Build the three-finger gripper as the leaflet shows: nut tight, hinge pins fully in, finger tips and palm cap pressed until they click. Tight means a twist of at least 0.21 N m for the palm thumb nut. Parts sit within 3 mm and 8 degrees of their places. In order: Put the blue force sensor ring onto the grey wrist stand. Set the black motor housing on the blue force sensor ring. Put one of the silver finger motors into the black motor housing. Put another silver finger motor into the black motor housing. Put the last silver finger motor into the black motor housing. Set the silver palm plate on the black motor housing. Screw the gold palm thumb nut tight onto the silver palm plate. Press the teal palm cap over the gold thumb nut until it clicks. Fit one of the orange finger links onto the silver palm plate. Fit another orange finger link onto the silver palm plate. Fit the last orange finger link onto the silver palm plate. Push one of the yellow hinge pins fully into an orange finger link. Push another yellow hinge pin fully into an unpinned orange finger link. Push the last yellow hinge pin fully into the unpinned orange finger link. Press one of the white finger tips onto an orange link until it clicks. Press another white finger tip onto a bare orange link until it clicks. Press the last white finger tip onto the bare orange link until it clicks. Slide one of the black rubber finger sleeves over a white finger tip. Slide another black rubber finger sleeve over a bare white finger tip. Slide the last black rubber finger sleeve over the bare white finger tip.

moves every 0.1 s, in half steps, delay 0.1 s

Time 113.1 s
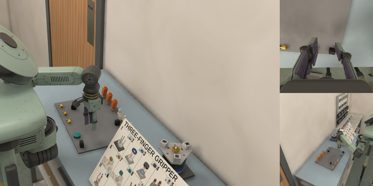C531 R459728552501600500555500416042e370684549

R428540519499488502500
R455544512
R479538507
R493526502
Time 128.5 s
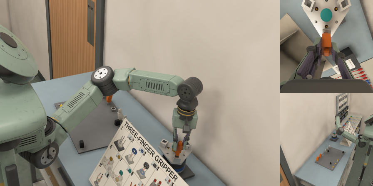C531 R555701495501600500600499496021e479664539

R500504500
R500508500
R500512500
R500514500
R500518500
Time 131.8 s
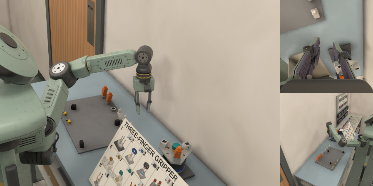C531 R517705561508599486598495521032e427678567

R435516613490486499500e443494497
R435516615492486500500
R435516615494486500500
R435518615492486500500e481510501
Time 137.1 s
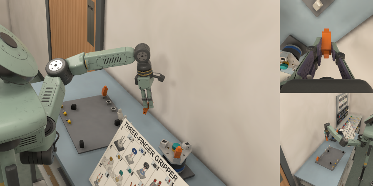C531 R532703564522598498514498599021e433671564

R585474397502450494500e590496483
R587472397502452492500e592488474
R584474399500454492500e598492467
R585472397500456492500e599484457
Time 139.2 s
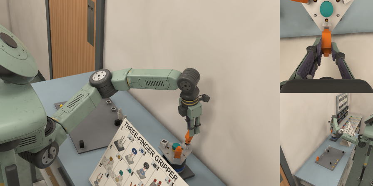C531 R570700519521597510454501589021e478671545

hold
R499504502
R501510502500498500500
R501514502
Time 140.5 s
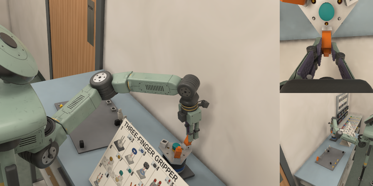C531 R570707520521597511454500589021e477674547

R500502500500500500510
R500502500500500500508
hold
hold
R500498500
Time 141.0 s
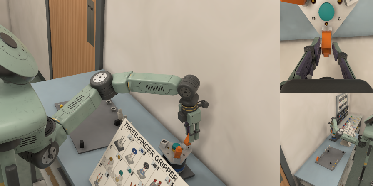C531 R570708520521597511454500589029e477674547

R500488500
R499474502
R494454507
R484444519500496500503
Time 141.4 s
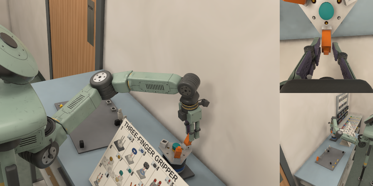C531 R570704520521597511454500589029e477671546

R465456544498488499500
R445480570494480500500
R429502592491474502500
R420512602491468502500
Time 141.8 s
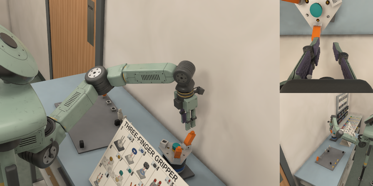C531 R561697531520597510445503583032e466669552

R415516603491464504500e413520551
R413516604491462504500e417522543
R414518607491458504500
R416516609491456504500
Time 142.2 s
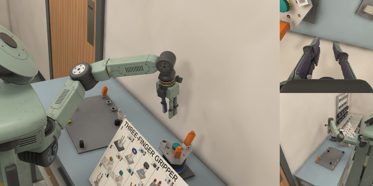C531 R543700553517598508425507566032e448673562

R417516604491458504500
R415516605490456506500
R415516605490456506500
R414516607493454504500
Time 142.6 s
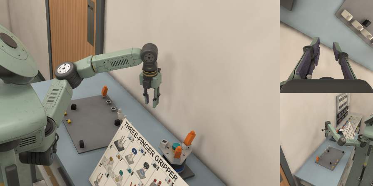C531 R525703575512599506408509538032e433676566

R414518607495454505500
R417516604495456505500
R417516606494458507500
R417516606494458507500
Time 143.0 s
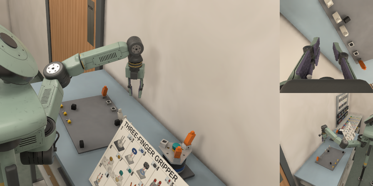C531 R508707597508600503400507506032e422677567

R417516606496458505500
R415516605496460505500
R415516603496462505500
R418516602498466506500
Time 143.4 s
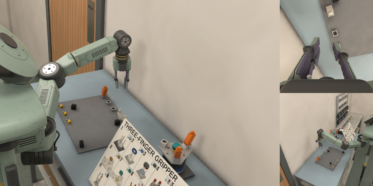C531 R490710620503600500403503476032e420678567

R426518594501470504500
R435522584501476504500
R456532560501486502500
R475540539
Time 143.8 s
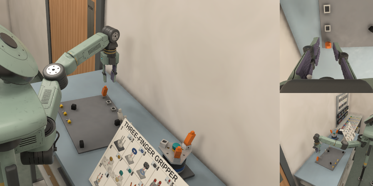C531 R474715638500600499410500457032e426680568

R488536520
R496524507
R502512501502500501500
hold
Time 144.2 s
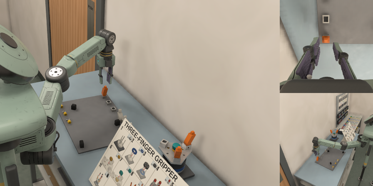C531 R472721642500600500410500456032e425683568

hold
hold
R500512500
R501528502
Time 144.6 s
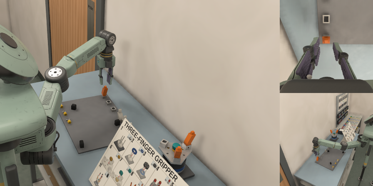C531 R472722642500600500410500456032e424684569

R501544502
R500550500
R498544499
R500528500
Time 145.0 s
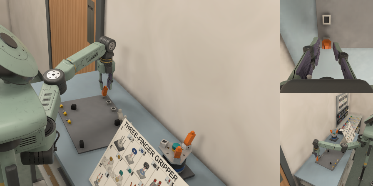C531 R472732642500600500410500456032e421688570

R500514500
hold
hold
R500500500500500500478
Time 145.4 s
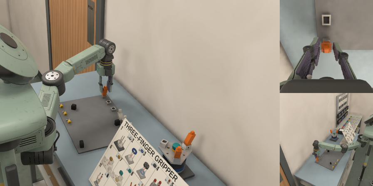C531 R472733642500600500410500456032e420689570

hold
hold
hold
hold
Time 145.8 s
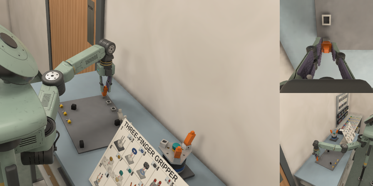C531 R472733642500600500410500456022e420689570

hold
hold
hold
R500488500
R501474498
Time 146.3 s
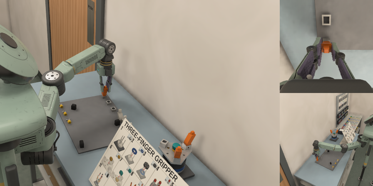C531 R472733642500600500410500456021e421689570

R507452491500502500500
R514434479500508500500
R531432448500524500500e491474493
R547442420500540500500
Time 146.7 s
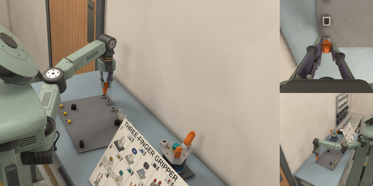C531 R474723639500600500409500459021e421683568

R556456402499552502500
R558468398498558501500e478470488
R558476396498564501500e486470490
R555478401496562499500e496478493
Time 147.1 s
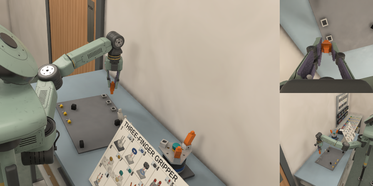C531 R486714618499600501400499497021e416678566

R555480407496562499500e509492498
R554480409498562499500
R552480409498564501500
R549482412498562501500
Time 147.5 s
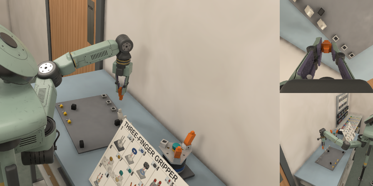C531 R497709599499600501409499541021e418676566

R551482414498564499500
R551480413498564499500
R549480414498562499500
R551480414500562500500
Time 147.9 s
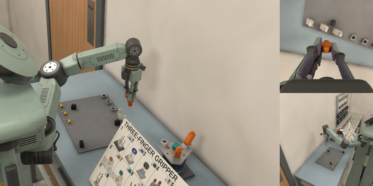C531 R507705581499600500437499577021e425675566

R551480413500564500500
R551480413498562501500
R549480412498562501500e550474485
R552480409498562499500e552468479
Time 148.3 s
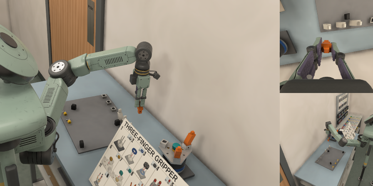C531 R518701562499600500478499598021e436672564

R553478405500562500500
R556478403498560499500
R558476402498560499500
R556478402498556499500
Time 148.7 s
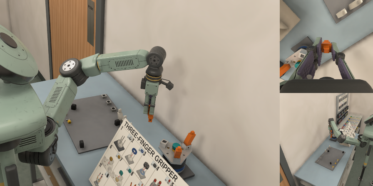C531 R530697542499600500523500597021e450668559

R553486405500550500500
R547498420500538500500
R532518445500522500500
R519532468
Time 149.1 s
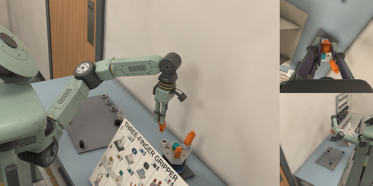C531 R540695524498600501553500585021e463668553

R508534488
R503524497
R500512500
hold
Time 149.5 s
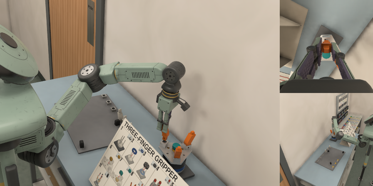C531 R542701521499600501554500584021e464670554

hold
hold
R499504502499500498500
R499508502
R499512502
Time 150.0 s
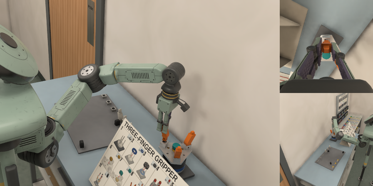C531 R542701521500600500554500584021e463671555

R500514500
R500520500
R500524500
R500524500
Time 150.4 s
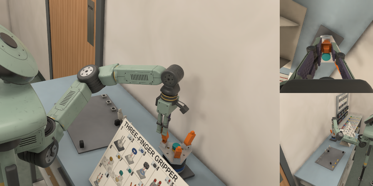C531 R542705521500600500554500584021e463673556

R500516500
R500510500
hold
hold
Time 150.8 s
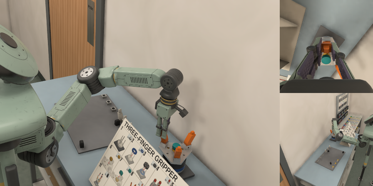C531 R542708521500600500554500584021e463674556

R500500500500500500510
R500500500500500500508
hold
hold
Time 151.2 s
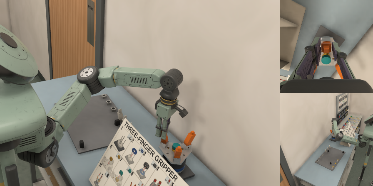C531 R542708521500600500554500584029e463674556

R500498500
R500488500
R499474502
R492456506
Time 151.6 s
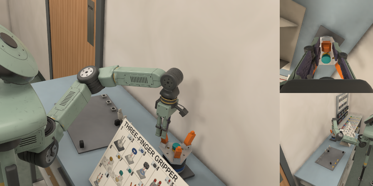C531 R542706521500600500554500584029e463672556

R482448514500500500496
R457462529500504500500
R432486550500508500500
R408508568500510500500
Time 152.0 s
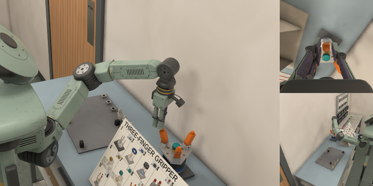C531 R533698527500600500556500583025e455670558

R398522575499512502500e382508538
R393528578499512502500e374508529
R391528578499514502500e367504517
R393528578499514502500e373514510
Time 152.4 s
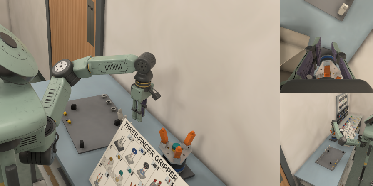C531 R511703544500600500564500577025e428672565

R393528578499514502500e376512499
R393528578499516502500e378514489
R391528580499516502500e378508476
R393526580500516500500e388510471
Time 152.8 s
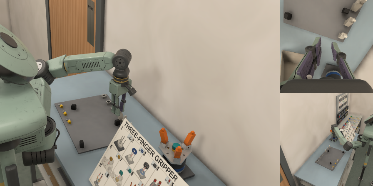C531 R488709560500600500572500569025e402675563

R393528580500516500500e394508464
R391528580499516502500e403508461
R391528578501516502500e413502455
R391528580502516501500e422504453
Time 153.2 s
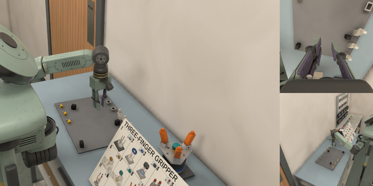C531 R465715577500600500580500560025e381677554

R393526578500514500500e434516461
R391528580500514500500e443508459
R393528580502514501500e454504464
R393526578502514501500e462514473
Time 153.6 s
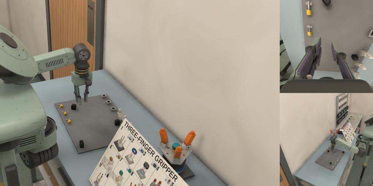C531 R443721593501600500586500552025e368679546

R398530575501512502500
R408540568501510502500
R424546556502508501500
R448552537
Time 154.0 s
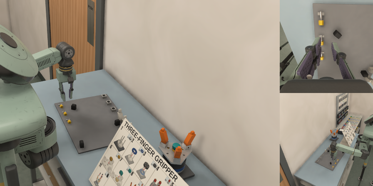C531 R423729608501600499589500545025e362686543

R473552522
R491544510
R499526504
R500512500
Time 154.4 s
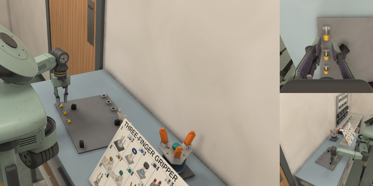C531 R419738610500600500590500544025e361691543

hold
hold
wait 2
R502508501
R502518501
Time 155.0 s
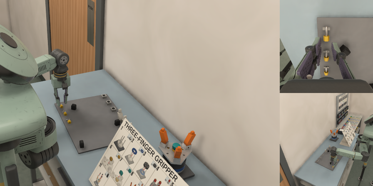C531 R419739610500600500589500545025e361691543

R500528500
R500532500
R500528500
R500518500
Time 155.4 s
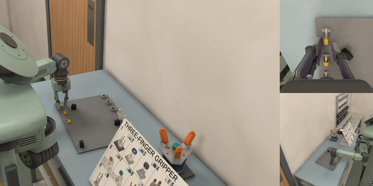C531 R419745611500600500590500545025e360694543

hold
hold
R500500500500500500482
R500502500
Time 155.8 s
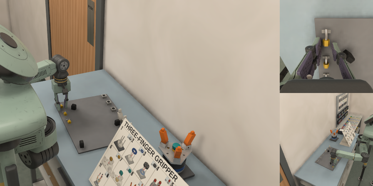C531 R419745610500600500590500545025e360695543

hold
hold
hold
hold
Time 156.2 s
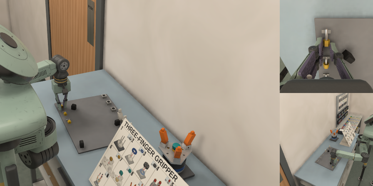C531 R419746610500600500590500545015e360695543

hold
hold
R500488500
R503470497
R517444492
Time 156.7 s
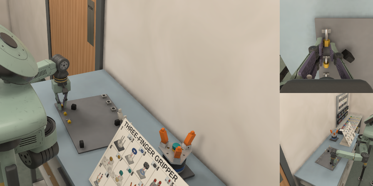C531 R420743610500600500590500545015e360693543

R534428482
R564424466
R590434452
R609448443
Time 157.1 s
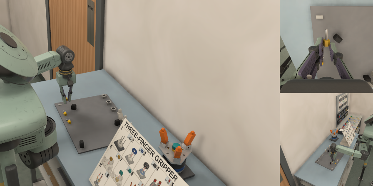C531 R432728604500600501589500545015e365685545

R617462439
R620470436
R620472434498498499500
R618472433
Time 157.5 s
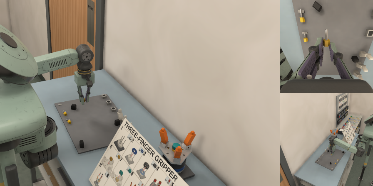C531 R457721590499600500589500545015e377678552

R620472434
R620472434e584462527
R621472432e589460523
R617472431
